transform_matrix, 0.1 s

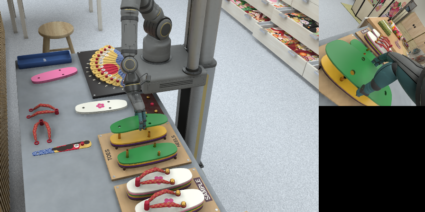R 251 392 93, 1 1 -100, -2 100 1, 76, tips 12 -4 105, 18 83 105, 3 84 105. Base. Camera 558 1450 984, -28 -75 -60, -95 31 5
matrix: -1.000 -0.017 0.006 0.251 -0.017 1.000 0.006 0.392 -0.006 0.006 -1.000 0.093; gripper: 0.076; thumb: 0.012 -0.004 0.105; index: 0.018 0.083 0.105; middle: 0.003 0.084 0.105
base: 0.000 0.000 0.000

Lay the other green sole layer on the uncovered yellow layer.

matrix: -0.999 -0.011 0.036 0.252 -0.012 1.000 -0.004 0.391 -0.036 -0.004 -0.999 0.085; gripper: 0.061; thumb: 0.012 -0.002 0.105; index: 0.018 0.081 0.106; middle: 0.003 0.085 0.105
